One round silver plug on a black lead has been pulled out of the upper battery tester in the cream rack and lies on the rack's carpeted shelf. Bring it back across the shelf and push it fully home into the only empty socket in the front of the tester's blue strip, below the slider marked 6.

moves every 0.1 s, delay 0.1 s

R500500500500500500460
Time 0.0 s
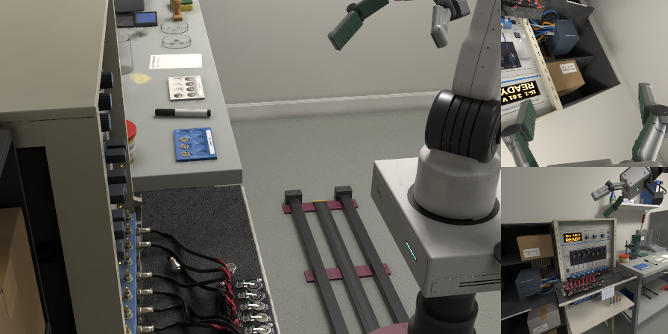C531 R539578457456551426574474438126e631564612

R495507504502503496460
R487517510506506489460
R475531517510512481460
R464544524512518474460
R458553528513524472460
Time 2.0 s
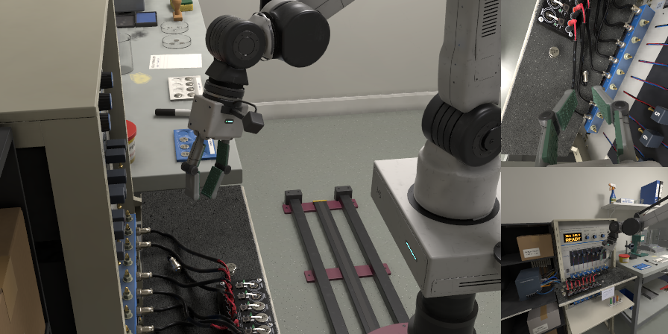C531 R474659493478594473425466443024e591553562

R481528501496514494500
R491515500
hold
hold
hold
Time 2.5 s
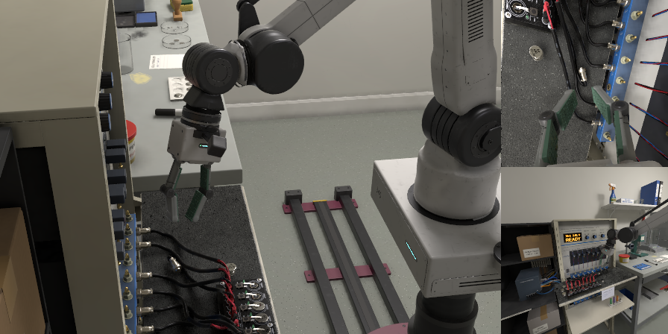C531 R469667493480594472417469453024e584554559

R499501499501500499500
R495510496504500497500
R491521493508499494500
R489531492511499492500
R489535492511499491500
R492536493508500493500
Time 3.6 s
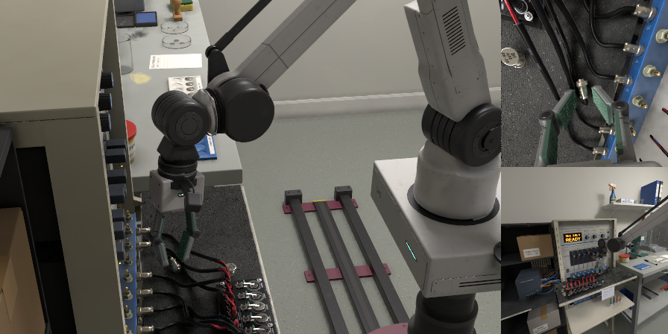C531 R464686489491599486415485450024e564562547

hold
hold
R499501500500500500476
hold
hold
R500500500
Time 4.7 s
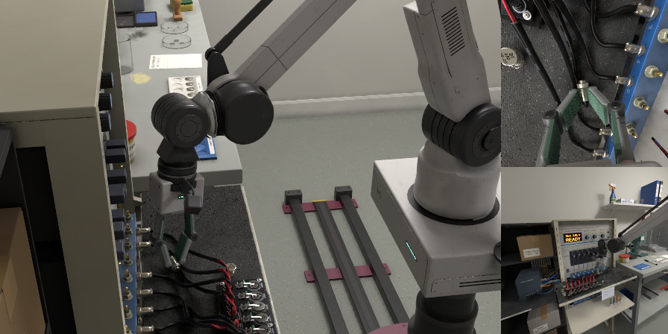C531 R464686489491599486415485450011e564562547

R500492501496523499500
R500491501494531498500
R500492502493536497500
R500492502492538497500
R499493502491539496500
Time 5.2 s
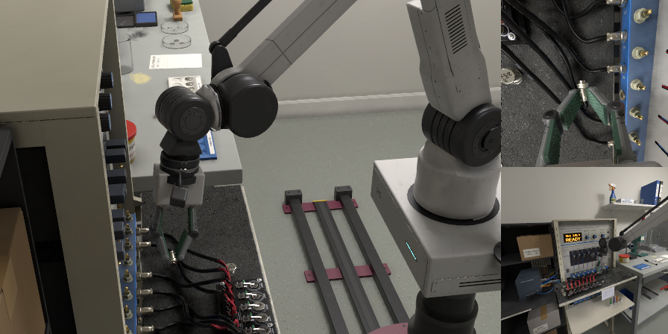C531 R464683490488598483402485486011e568560549

R498494502491539496500
R496495502491539496500
R496497502490539496500
R495499502490538495500
R495500502489538495500
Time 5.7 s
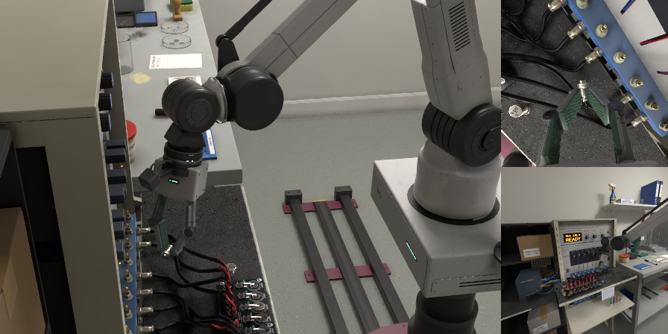C531 R463681491482596479410493542011e570559551

R494502502489538494500
R494503502489538494500
R495505502488538494500
R496506501488538494500
R497506501488538493500
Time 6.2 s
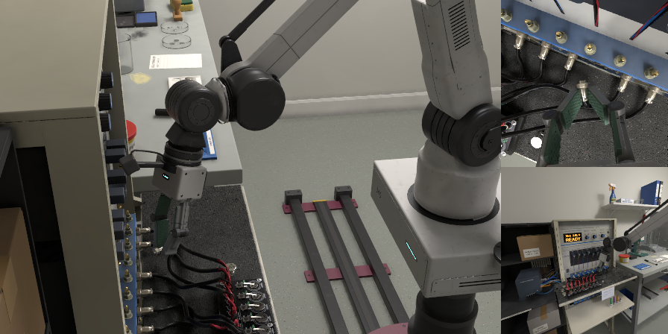C531 R461682491478594474445509583011e570559552

R497507500488535493500
R497509500490527495500
R498509500493518497500
R499506500497510498500
hold
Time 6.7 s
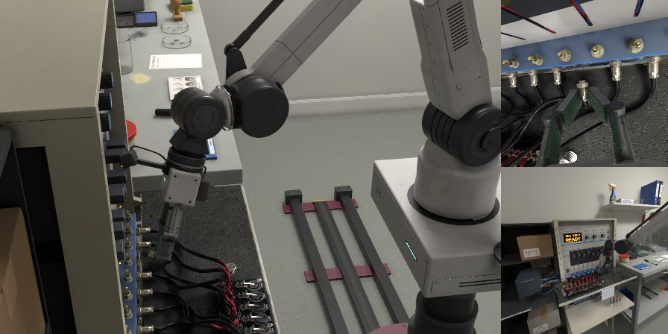C531 R459686491474592471484525595011e568559552

R500501500
hold
hold
R495503499499501501500
R490505499
R486505498
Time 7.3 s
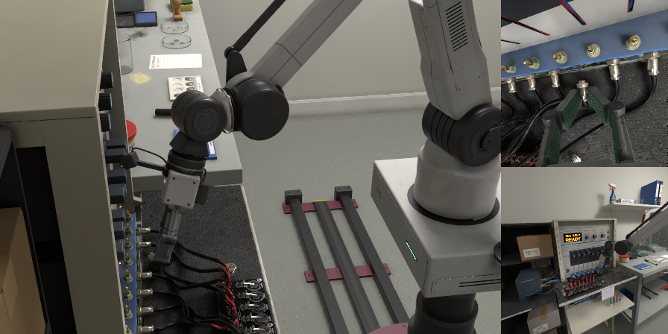C531 R459686491473592471486526596011e567560551

R486503498
R488501498
R488501499
R487502499
R486503499
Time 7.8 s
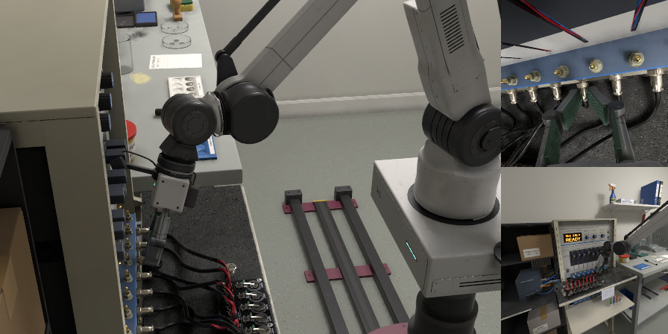C531 R454687490473592471486526595011e563561550

hold
hold
hold
R496501499
R501500500
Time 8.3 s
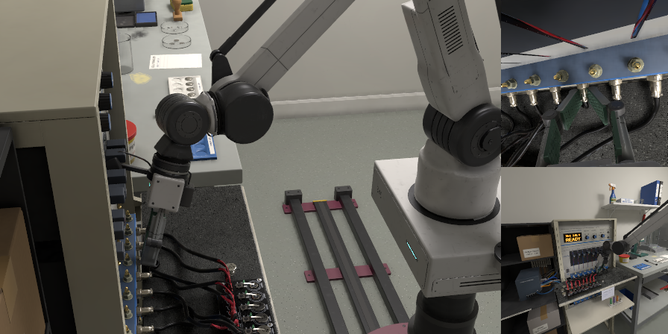C531 R453687491475592471485526595011e563562550

R502500500
hold
hold
hold
R502500500500500500510
R502500500500500500508
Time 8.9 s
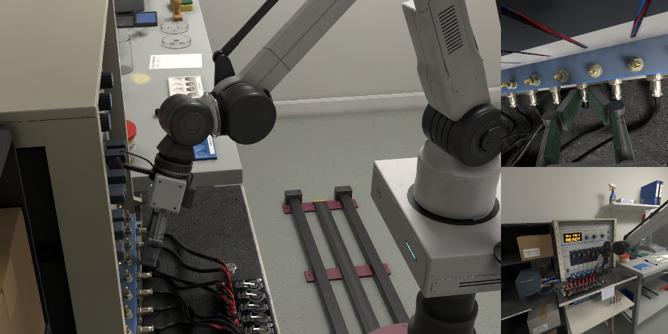C531 R453687491473592471486526595011e564561550

hold
hold
R502497501
R504490503
R509478506501501501521
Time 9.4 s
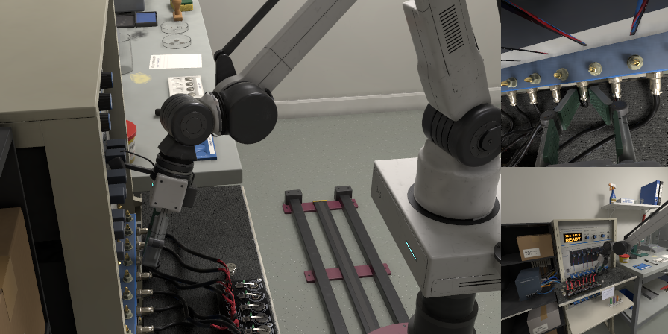C531 R454687491473592471485526595019e565561551

R517464509504501502500
R524454510507500503500
R530451510510500504500
R531454508510500505500
R529461506510500505500
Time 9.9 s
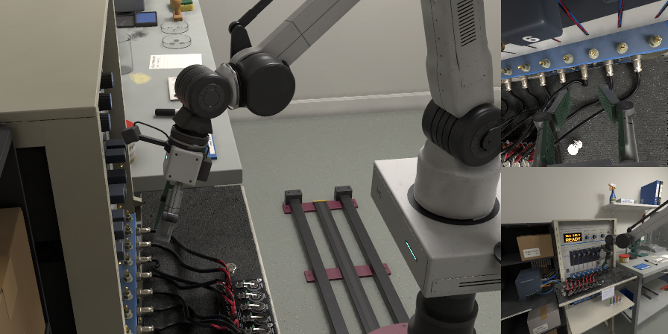C531 R462671494470593479485518597040e583554557

R522472504507500504500
R512484503
R505494501
R501498500501500500500
R500500500
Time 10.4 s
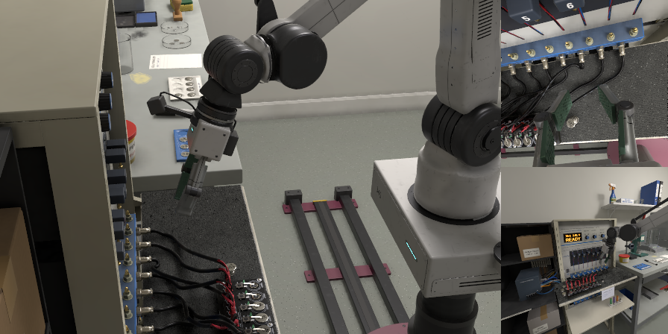C531 R469662496466593486485510598040e591553561

hold
hold
hold
hold
hold
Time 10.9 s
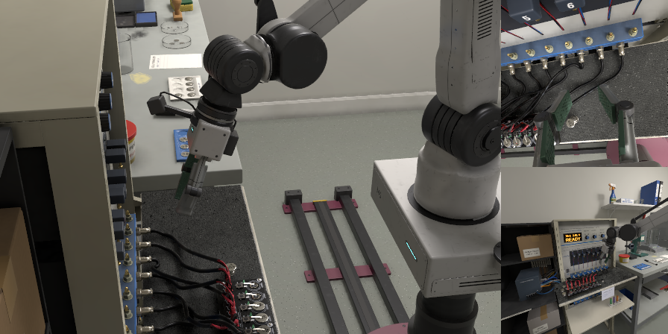C531 R469662496466593486485509598040e591553560

hold
hold
hold
hold
hold
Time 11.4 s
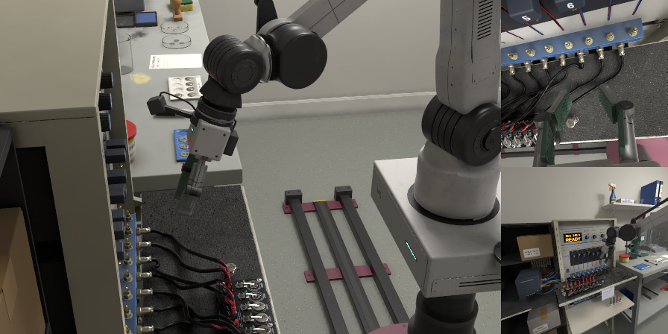C531 R469662496466593486485509598040e591553560

done
